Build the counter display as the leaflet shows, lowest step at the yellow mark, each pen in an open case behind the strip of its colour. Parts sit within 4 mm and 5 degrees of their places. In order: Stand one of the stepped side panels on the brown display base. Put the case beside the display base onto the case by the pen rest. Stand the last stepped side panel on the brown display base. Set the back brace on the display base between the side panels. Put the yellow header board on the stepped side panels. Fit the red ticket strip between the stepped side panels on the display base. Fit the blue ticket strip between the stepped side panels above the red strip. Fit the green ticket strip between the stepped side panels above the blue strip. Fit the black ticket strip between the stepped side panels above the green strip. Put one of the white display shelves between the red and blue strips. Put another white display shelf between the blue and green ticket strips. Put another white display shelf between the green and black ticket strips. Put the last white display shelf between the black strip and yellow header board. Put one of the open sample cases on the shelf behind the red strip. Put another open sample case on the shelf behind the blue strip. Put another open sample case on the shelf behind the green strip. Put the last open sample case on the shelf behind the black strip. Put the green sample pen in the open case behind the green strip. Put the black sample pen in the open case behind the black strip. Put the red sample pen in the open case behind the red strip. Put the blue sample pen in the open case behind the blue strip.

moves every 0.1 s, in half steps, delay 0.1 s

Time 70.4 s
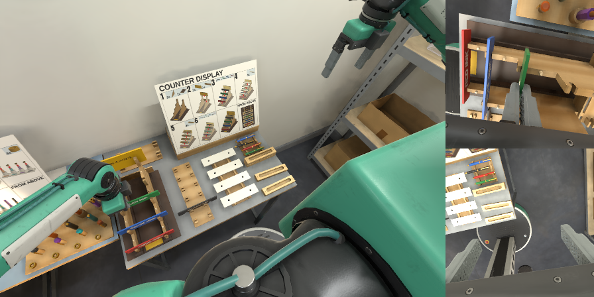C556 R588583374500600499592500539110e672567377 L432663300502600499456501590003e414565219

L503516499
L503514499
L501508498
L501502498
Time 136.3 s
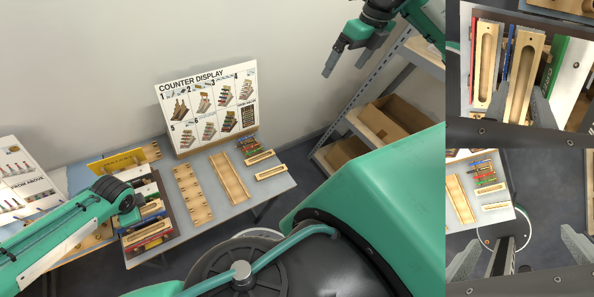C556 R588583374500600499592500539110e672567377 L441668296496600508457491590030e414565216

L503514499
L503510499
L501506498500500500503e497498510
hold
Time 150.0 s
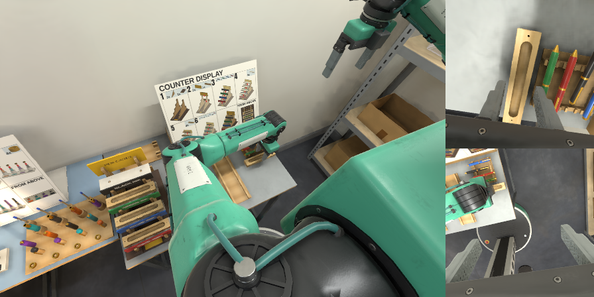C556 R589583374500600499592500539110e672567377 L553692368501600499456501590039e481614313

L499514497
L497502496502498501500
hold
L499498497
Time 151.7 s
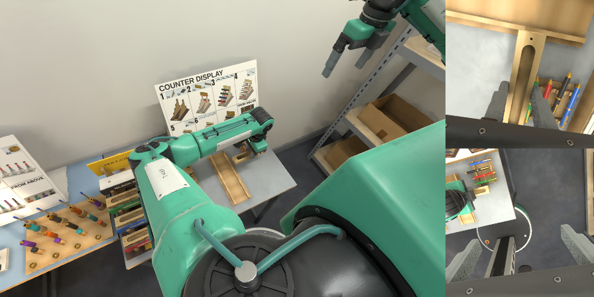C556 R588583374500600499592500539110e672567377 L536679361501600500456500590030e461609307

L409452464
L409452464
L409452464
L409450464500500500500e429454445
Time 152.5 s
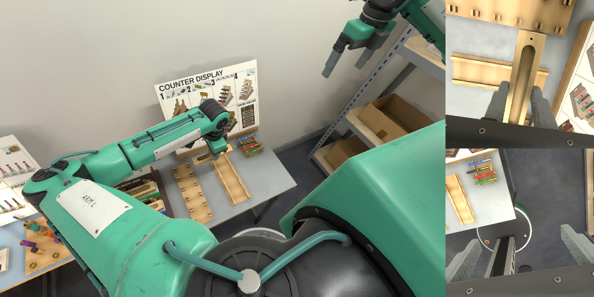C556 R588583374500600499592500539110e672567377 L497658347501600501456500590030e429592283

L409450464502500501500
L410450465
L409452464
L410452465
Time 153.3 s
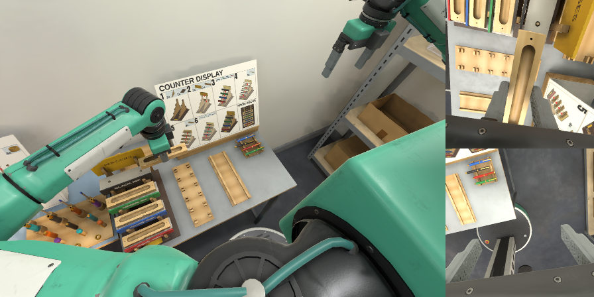C556 R588583374500600499592500539110e672567377 L458637332500600502456498590030e413572250

L407470463
L407488463
L420520467
L439550474501502503500
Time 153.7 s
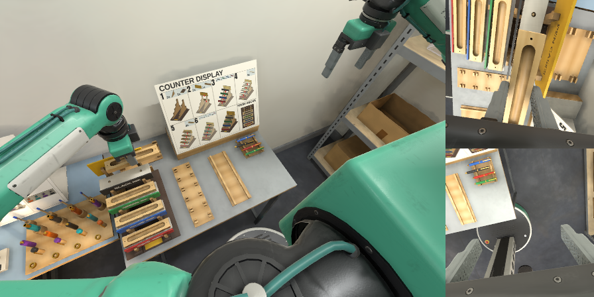C556 R588583374500600499592500539110e672567377 L438632325500600502456499590030e411566235

L463570484
L482572491
L496546496
hold
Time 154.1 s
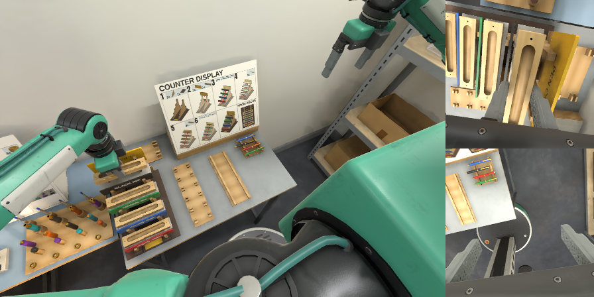C556 R588583374500600499592500539110e672567377 L429645321500600502457498590030e412567231

L501498498
hold
hold
L502504501
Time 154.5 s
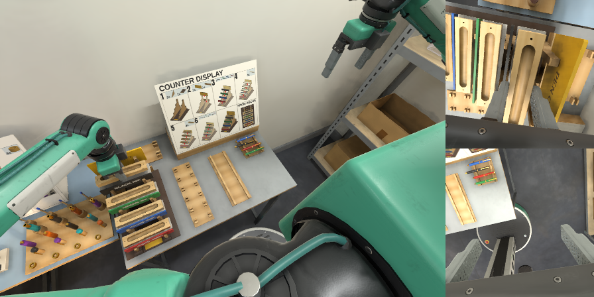C556 R588583374500600499592500539110e672567377 L429647321499600502457498590030e412568231

L501512503503498499500
L502514501
L501512498
L502510496
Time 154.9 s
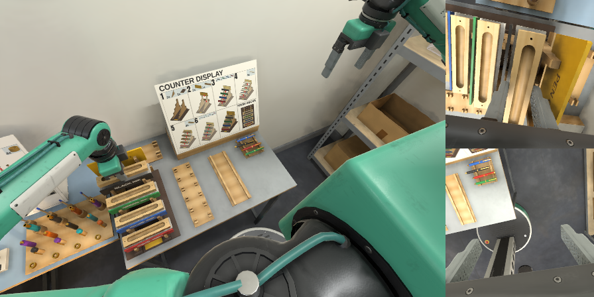C556 R588583374500600499592500539110e672567377 L428649321500600503456497590030e412569231

L504506497500500500514
L503502499500500500503
L503496499
L503484499
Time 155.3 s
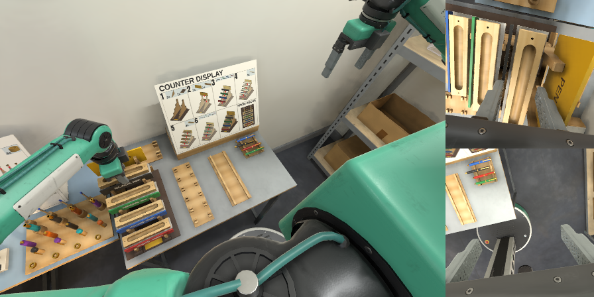C556 R588583374500600499592500539110e672567377 L428651321500600503456497590044e412569231

L503468499e497484501
L505442498
L511420501500500500482
L529416510
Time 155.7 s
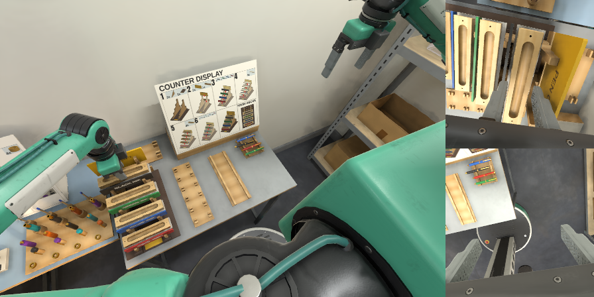C556 R588583374500600499592500539110e672567377 L429645321500600503456497590033e412566231

L549428522
L574458535
L592488544498500499500
L599514544
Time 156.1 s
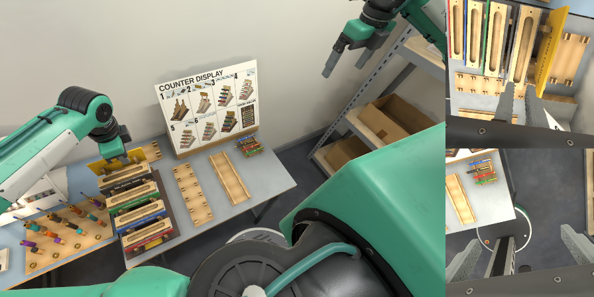C556 R588583374500600499592500539110e672567377 L438630326500600503456497590015e411565235

L597530543
L596538541e516538588
L596540541e520534590
L594540540500500500500
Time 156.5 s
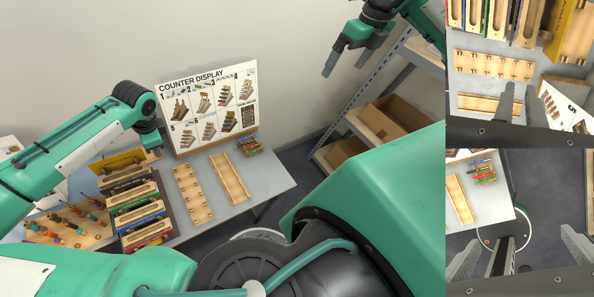C556 R588583374500600499592500539110e672567377 L459636335500600502456498590015e413573253

L594542540
L594542540
L594540540499500497500
L594540540
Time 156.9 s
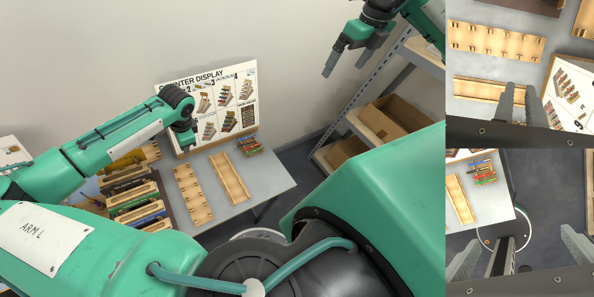C556 R588583374500600499592500539110e672567377 L479645344500600502456499590015e420582271

L593540542
L593542542500500500500
L593540542
L591540541e569530572
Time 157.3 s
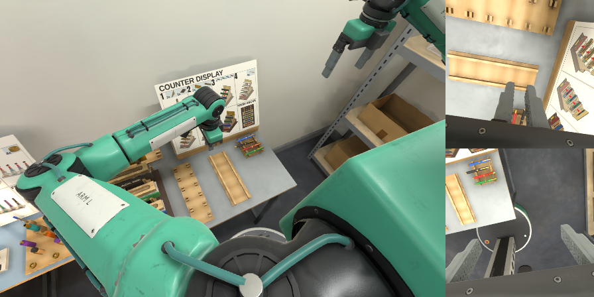C556 R588583374500600499592500539110e672567377 L499654354501600501456500590015e432591288

L592542539500500500500
L592540539
L592542539
L590544540
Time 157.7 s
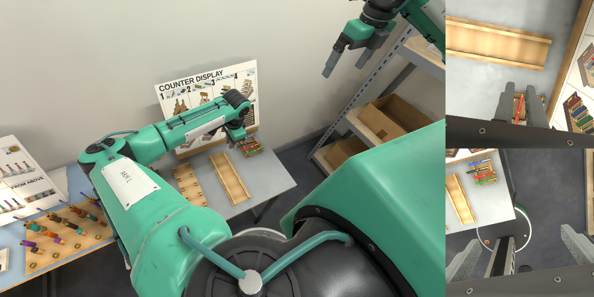C556 R589583374500600499592500539110e672567377 L519663363501600500456500590015e447598303

L588548539
L584554537500500500500
L575560533
L557568524e573524523
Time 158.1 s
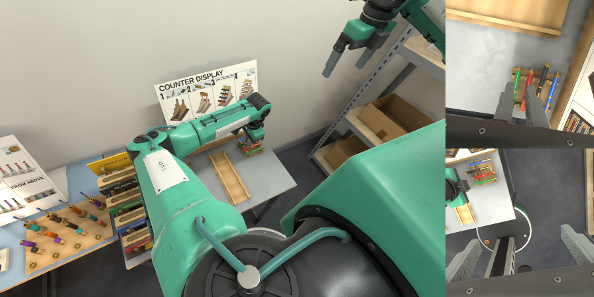C556 R589583374500600499592500539110e672567377 L538674372500600499456501590015e466605313

L537566516
L516542508
L504514502
hold
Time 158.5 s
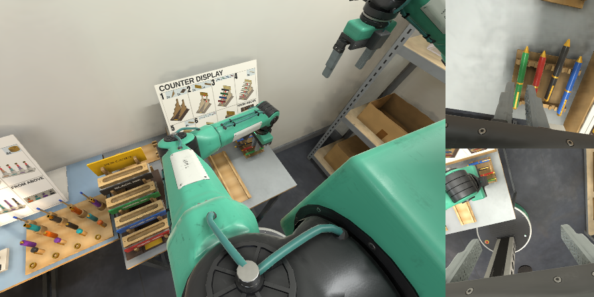C556 R589583375500600499592500539110e672567377 L547687376500600499456501590015e479610316

hold
hold
L499498497
L499512497
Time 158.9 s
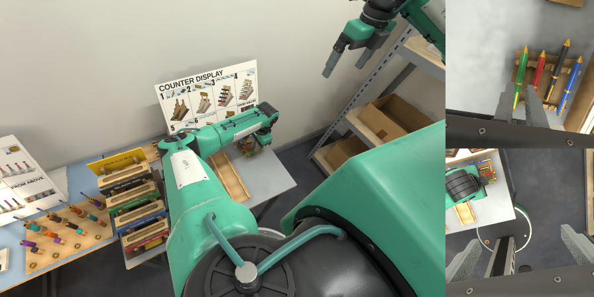C556 R589583374500600499592500539110e672567377 L547687376500600499456501590015e479610316

L497540496
L498546495
L500526496
hold
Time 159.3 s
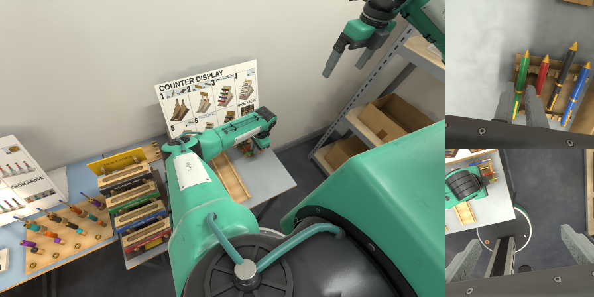C556 R589583374500600499592500539110e672567377 L547694376500600499456501590015e481612315

L499500497
L497500496500500500493
hold
hold
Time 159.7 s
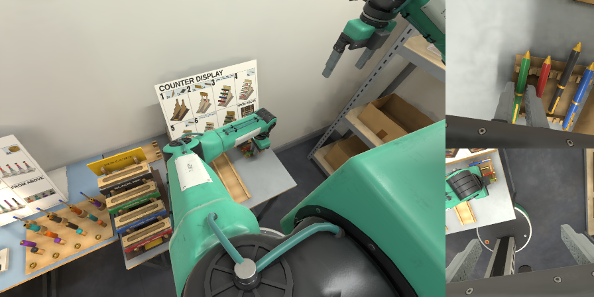C556 R589583374500600499592500539110e672567377 L547695376500600499456501590010e481613315

hold
L499492497
L496462496
L488430492
L471412481
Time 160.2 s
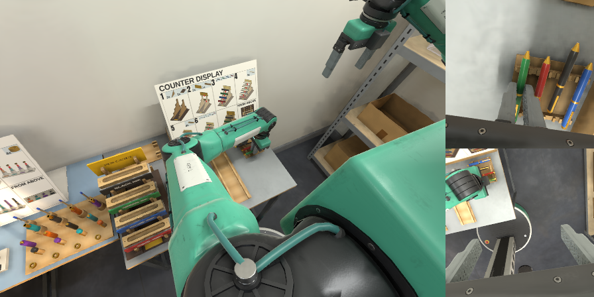C556 R589583374500600499592500539110e672567377 L546692375500600499456501590010e480612315

L452414470e427462490
L434424458
L424438451
L415450447
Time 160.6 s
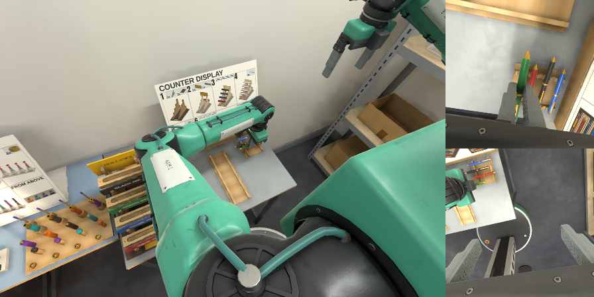C556 R589583374500600499592500539110e672567377 L537675370500600500456500590010e465605312

L411458445
L409466444
L409468444
L408470443
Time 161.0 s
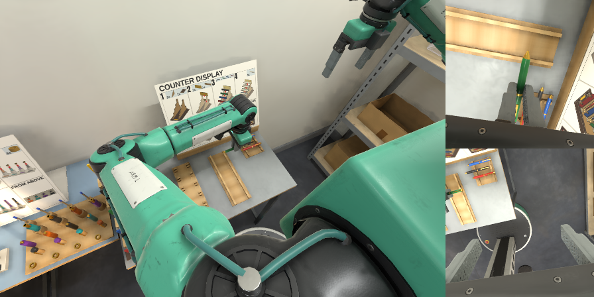C556 R589583374500600499592500539110e672567377 L519665359500600500456500590010e446600301

L408470443499500497500e426464428
L409470444
L409468444500500500500
L410470442
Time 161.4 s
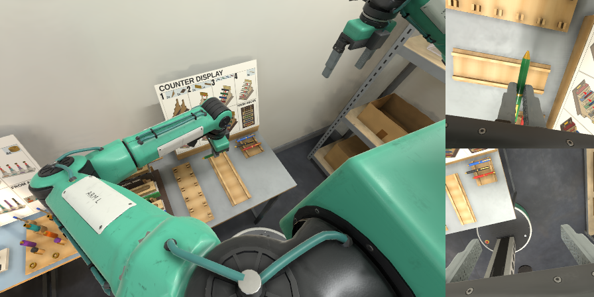C556 R588583374500600499592500539110e672567377 L500659347502600500456501590010e430593285

L409470444
L409468444
L411468445
L411468445
